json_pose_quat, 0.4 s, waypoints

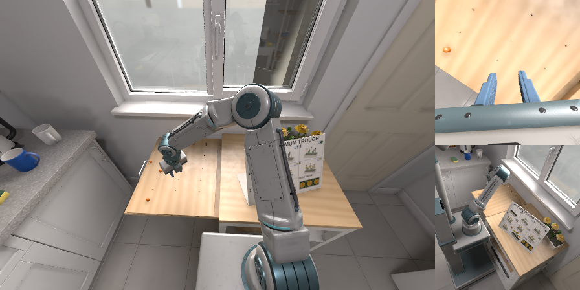R 427 377 136, 13 11 -99, 68 -73 1, 34. Base. Head 3 46. Camera 4 154 769, 70 3 -72, 5 -100 0
{"arm": {"position": [0.427, 0.377, 0.136], "rotation": [0.029, -0.927, -0.364, -0.081], "gripper": 0.034}, "base": [0.000, 0.000, 0.000], "head": [0.049, 0.798]}

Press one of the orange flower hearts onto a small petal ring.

{"arm": {"position": [0.364, 0.509, 0.085], "rotation": [0.035, -0.877, -0.474, -0.070]}}
